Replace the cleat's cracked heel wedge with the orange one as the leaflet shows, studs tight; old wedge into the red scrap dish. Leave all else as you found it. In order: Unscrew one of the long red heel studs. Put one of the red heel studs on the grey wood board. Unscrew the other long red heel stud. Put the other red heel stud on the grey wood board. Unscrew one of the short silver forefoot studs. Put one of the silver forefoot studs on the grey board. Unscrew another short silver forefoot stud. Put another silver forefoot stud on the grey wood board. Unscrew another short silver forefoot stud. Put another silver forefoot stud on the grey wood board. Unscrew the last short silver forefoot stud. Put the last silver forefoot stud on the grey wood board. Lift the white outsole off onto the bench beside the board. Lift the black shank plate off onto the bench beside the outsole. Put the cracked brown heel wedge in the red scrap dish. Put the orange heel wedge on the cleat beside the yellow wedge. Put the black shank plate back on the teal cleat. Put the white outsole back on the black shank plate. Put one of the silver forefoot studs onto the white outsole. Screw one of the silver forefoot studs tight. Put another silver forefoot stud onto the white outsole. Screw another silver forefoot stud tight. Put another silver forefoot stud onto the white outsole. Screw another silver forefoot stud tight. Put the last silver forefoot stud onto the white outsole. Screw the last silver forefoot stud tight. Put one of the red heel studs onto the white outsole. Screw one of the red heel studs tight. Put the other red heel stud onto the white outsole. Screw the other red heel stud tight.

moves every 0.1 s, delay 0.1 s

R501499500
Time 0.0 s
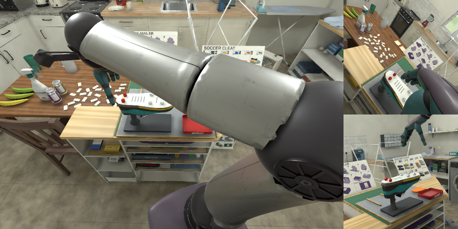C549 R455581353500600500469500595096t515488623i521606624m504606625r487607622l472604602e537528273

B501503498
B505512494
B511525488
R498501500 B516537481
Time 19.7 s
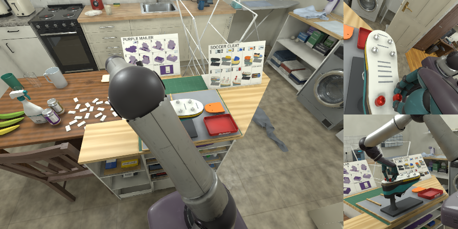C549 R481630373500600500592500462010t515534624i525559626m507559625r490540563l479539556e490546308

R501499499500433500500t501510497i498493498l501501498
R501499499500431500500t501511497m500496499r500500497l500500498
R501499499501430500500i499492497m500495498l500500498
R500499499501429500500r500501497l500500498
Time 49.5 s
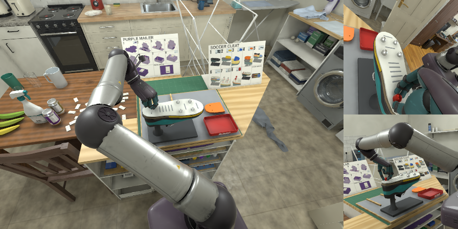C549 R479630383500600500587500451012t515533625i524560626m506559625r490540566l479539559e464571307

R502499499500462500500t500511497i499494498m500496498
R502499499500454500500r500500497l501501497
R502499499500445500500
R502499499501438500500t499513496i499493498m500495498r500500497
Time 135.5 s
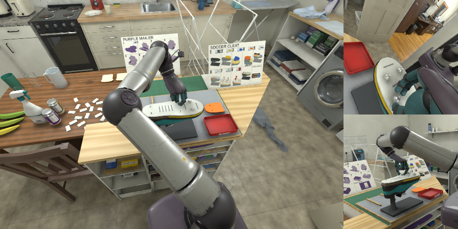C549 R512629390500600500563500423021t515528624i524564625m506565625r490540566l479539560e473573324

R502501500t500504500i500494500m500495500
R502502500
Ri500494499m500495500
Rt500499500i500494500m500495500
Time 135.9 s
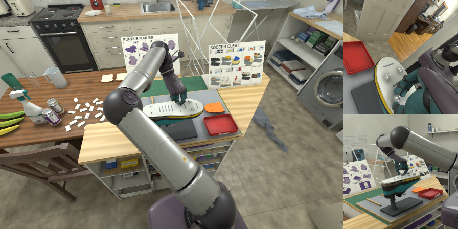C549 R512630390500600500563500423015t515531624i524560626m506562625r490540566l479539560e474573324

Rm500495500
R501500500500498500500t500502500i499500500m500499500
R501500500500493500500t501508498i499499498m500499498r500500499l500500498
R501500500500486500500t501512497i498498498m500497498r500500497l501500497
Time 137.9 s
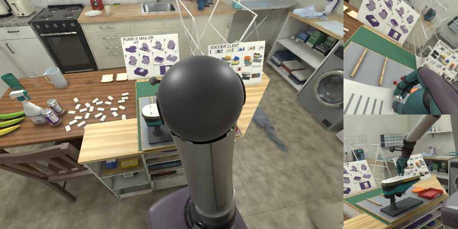C549 R511630391500600499508501600010t516533624i524557625m506558625r490541557l478542551e515531289

R503499499501466500500
R503499499501465500500e519501512
R502499499500460501500
R502499499500454502500t497508497i499494498
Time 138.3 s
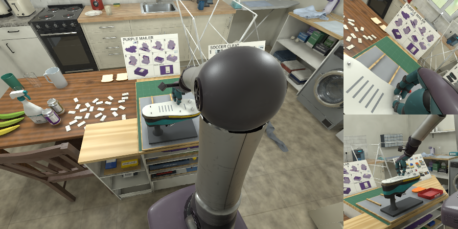C549 R512630390501600499470501595010t516533624i524558625m506559625r490543556l478542551e525530291

R502499500500447502500
R502499500501440502500
R502499500501434502500
R502499500500431502500
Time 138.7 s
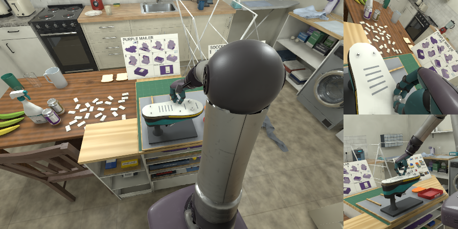C549 R512630390501600499424502565010t514533623i524557625m506559625r490543556l478542551e529532300

R503499500500430502500
R503499500499429502500t500509498
R503499500499429502500e503531553
R503500500499429501500
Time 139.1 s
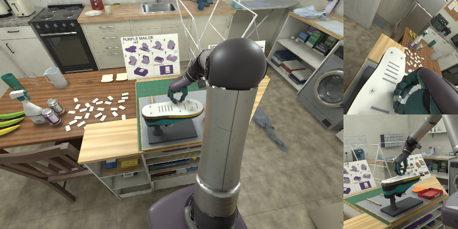C549 R512630390501600501400501493010t514533623i524557625m506559625r490543556l478542551e532539317

R502500500499429500500
R502500500499429500500
R502499500499438500500
R502499500499458500500
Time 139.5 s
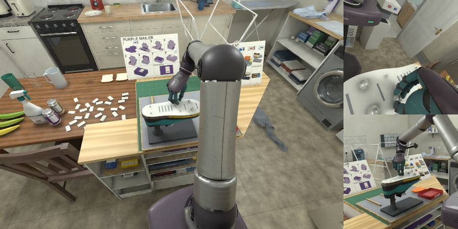C549 R512630390500600501435501424010t514533624i524557625m506559625r490543556l478542551e531548331

hold
hold
hold
Rt501506498
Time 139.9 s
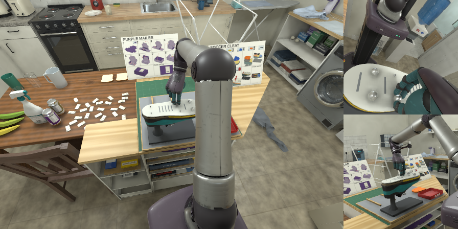C549 R512630390500600500467500406010t514534624i524557625m506559625r490543556l478542551e529552335

Rt501504499i499496499m501497499
R501499499t500502500i499499500m500499500
Rt500499500i500501500m500501500
R501498499500505500500t500498500i500503500m499503500
R500499499500511500500t500496500i500504500m500504500
R500499499500528500500t500497500
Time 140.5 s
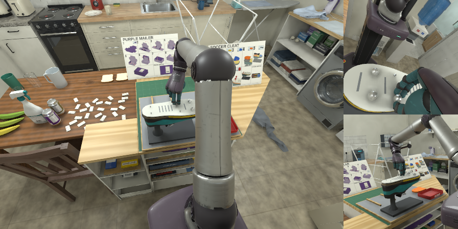C549 R512630390500600500466500406013t514532624i524559625m506561625r490543556l478542551e529552335

R500499499500546500500t500499500i500503500e508486484
R501499498500560500500t501500500i500503500r500499502l501498503
R501499499500567501500r500498506l500498505
R501499499500570501500r500498504l500499504
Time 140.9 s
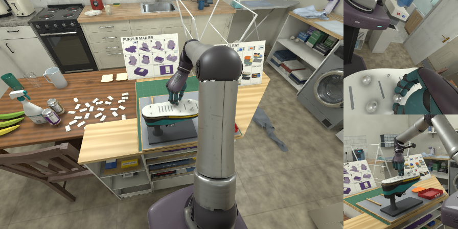C549 R512630390500600500431500428019t514530624i524563625m506564626r490543556l479541551e531548330

R501499499500571501500m501501500r500499506l500499502
R501499499500571501500r500499505l500500502
R501498499500571500500t501499501
R500499499500571500500
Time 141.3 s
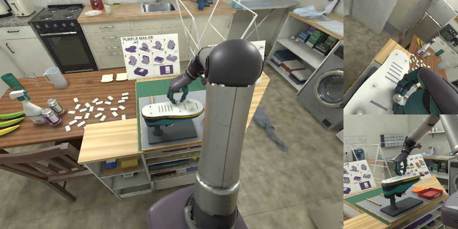C549 R512630390500600500400500498020t514529624i524564625m506565626r490541563l478539556e533539317

R501499498501571500500r500500501l501500502
R501499498501565500500
R501499498501556500500
R501499499501549500500l500500502
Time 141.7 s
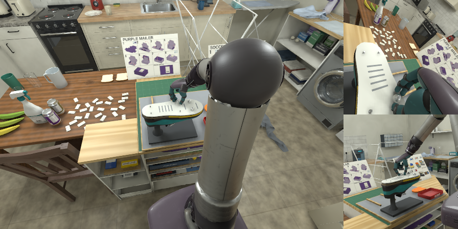C549 R512630390500600499428501569021t515528625i524564625m507565626r490540566l479539558e529532300

R500499499501544500500
R500498499501540500500
R499498500501537500500e476500485
R499499500501536499500
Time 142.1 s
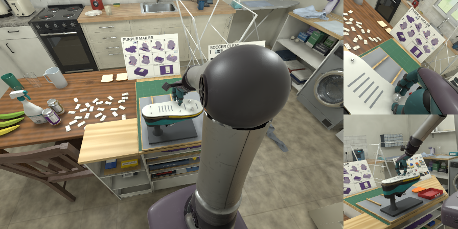C549 R512630390499600498472501596021t515528625i524564625m507565626r490540566l479539560e525530291

R499499500501537499500
R500499500501538499500
R501498500501540499500
R501498500501544499500
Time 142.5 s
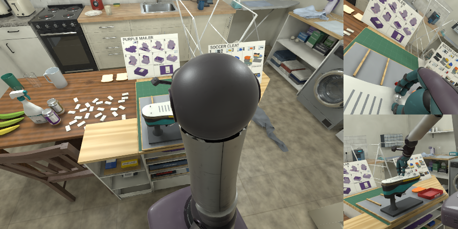C549 R512630390499600499518501598021t515528625i524564625m507565625r490540566l479539560e511532288

R501498500501553499500
R501498500500561499500
R500498500500567499500
R500498500500570499500
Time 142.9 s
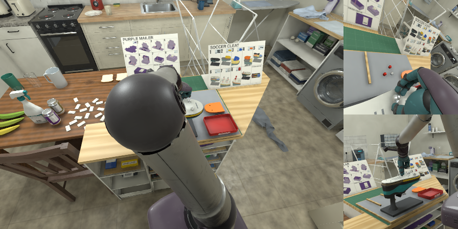C549 R513629391499600500570501571021t515528625i524564625m507565626r490540566l479539560e487542290

R499500499500571499500
R500501499499571499500
R500502498499571500500
R501502498498571501500
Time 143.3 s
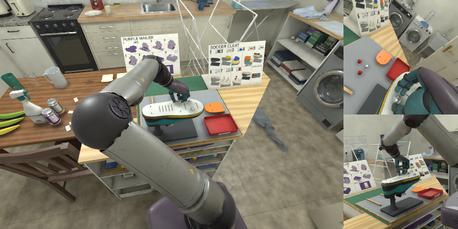C549 R513629391500600501600500510021t515528625i524564625m507565626r490540566l479539560e474555299

R501502498498571501500
R501501499498564501500
R501501499498544501500
hold
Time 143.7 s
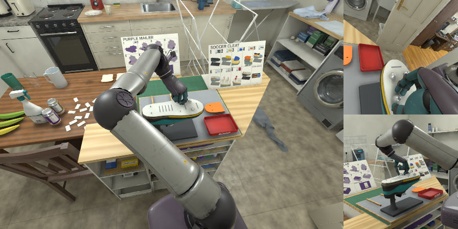C549 R512629390501600501578500437021t515528625i524564625m507565626r490540566l479539560e473568318

hold
hold
hold
R502501500t500504500i500497500m500497500
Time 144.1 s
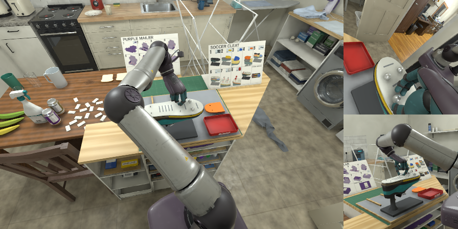C549 R512629390500600500564500423021t515528625i524564625m507565626r490540566l479539560e475570324

R502501500t500507500i500495500m500494500
R502501500i500494500
Rt500502500i500494500m500494500
Rt500501499i500494500m500499500
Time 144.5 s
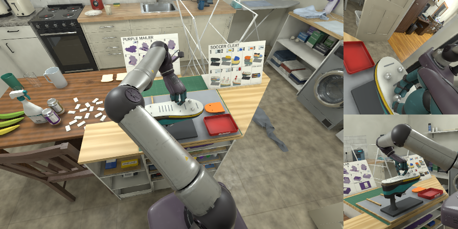C549 R512630390500600500564500423013t515532625i524560626m507560626r490540566l479539560e475570324

R502500499500498500500t500503499i499497500m500498499
R502500500500493500500t500510497i499498499m499497498l500500499
R501500500500486500500t501514496i499497498m499495498r500500497l500500497
R501500499500469501500t501516495i499495497m499494497l501500497
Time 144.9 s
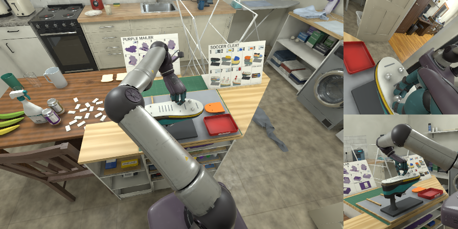C549 R512630390500600500565500424012t515532625i524557626m507559626r490540566l479539560e475570323

R501499499501451501500t501515496r500500497e486480458
R501499499501438500500m500493497r500500497l501501498
R501499498501432499500l500500498
R501499499500430499500t500514496r500500497l500500498
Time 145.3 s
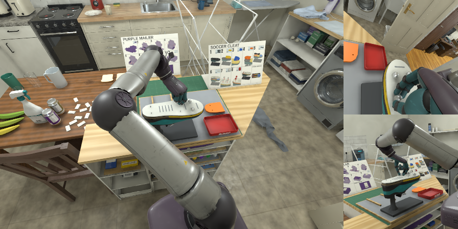C549 R512630391499600500592501460009t516534625i524557625m506559625r490540562l479540557e472565312

R502499499500429499500r500500497l500500498
R502499499501429499500
R502499498501429500500i499496499m500494498r500501497l500501498
R502500498501429500500
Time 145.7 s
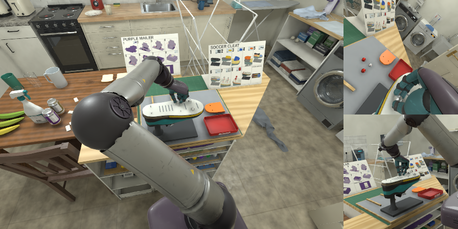C549 R512630391499600499593501537009t516533625i524556625m506559625r490540559l479540554e478550295

R502501498501431500500
R501500499502440500500t498514496r499501499l500501498
R501500499502451500500
R501500499502459500500
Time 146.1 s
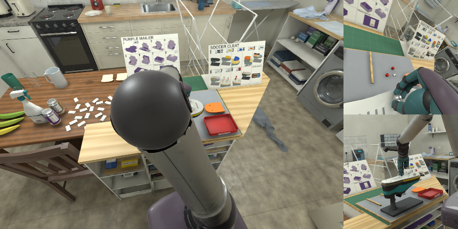C549 R512630391499600498542502591009t517533625i524557625m506558625r490541557l478541552e502535288

R502500499501463500500t496514495r500502499
R502500499501464500500
R502500499501465501500
R502499499501465501500
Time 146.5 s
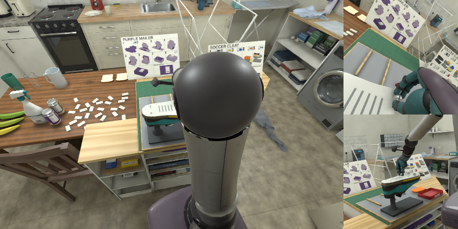C549 R512630390500600499493501600009t516534625i524557625m506559625r490543556l478542551e522530290

R502499500501464501500
R502499500501459501500
R502499500501453501500
R502499500500446502500
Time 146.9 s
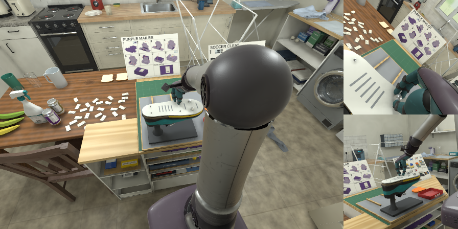C549 R512630390501600499453501588009t515534624i524558625m506559626r490543556l478542551e529530295

R502499500500439502500
R502499500500434502500
R501499500500431502500e512522555
R502500500500429502500
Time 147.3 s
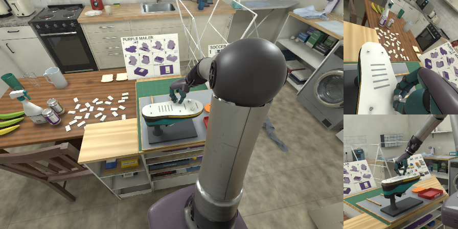C549 R512630390501600500413501548009t514534625i524558625m506559626r490543556l478542551e532533305

R502500500500429502500
R502500500499429502500
R502500500499429501500
R501500500499429500500e492531543
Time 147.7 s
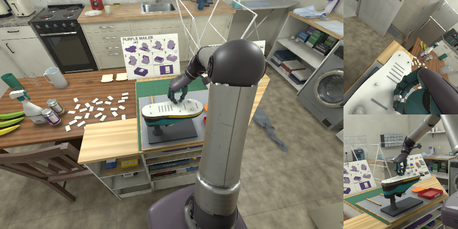C549 R512630390500600501404500472009t514534625i524558625m506559626r490543556l478542551e535542321

R501500500499429500500t500513496i498494498
R501499499499440500500
R501499499499460500500
hold
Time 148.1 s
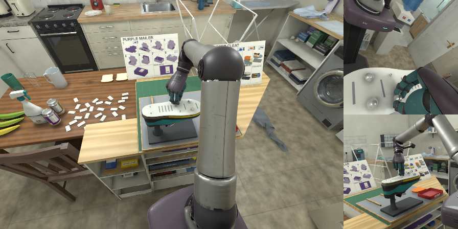C549 R512630390499600501451500413009t514534625i524558625m506559626r490543556l478542551e532551333

hold
hold
hold
R501499499t500510497i499495498m500494497
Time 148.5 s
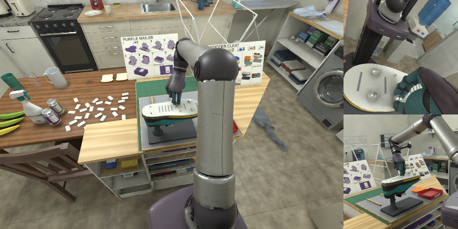C549 R512630390499600500467500406010t514534625i524558625m506559626r490543556l478542551e531552335

R500498499500501500500t500504499i500498499m500498499
R500498499500506500500t500499500i500501500m500501500
R500498499500514500500t500497500i500503500m500503500
R501499499500532500500t500495500i500505500m500505500
R501499499500550500500t500495500i500506500m500506500r500499502l500499501
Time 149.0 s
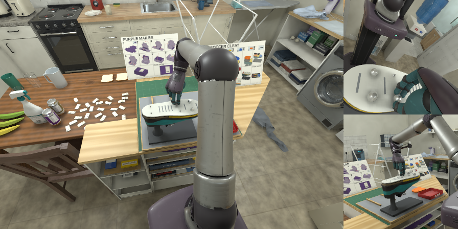C549 R512630390500600500459500409014t514531625i524560625m506562626r490543556l478542551e532551334

R501499499500563500500t501497500i500505500m500503500r500498506l501498505e510477471
R501499499500570500500t501500500i500502500r500498504l500499504
R500499499500572501500r500497504l500499503
R500499499500573501500r500499505l501498503
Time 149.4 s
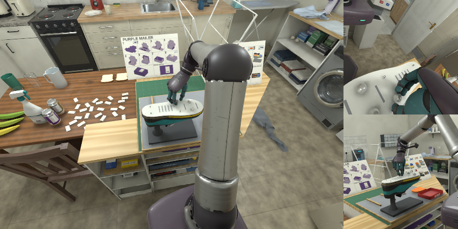C549 R512630390501600500416500446023t515528625i524565625m506566626r490541560l479540554e534545327

R501499499500573501500l501498503
R501499499500573500500
R501499499500573500500r500500502l500500501
R501499498501571500500r500500501l500501501
